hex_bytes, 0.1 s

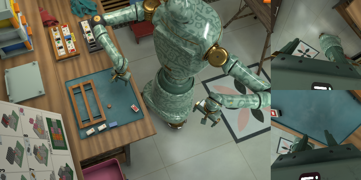R -75 1362 762, -2 100 0, -90 -1 44, 57. L 373 1228 475, 0 100 0, -72 0 70, 110. Base. Camera 2214, 1 89 46, 100 -1 0

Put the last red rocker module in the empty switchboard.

8AA6E58018007FF8AC7BF800800800800800800000800800800
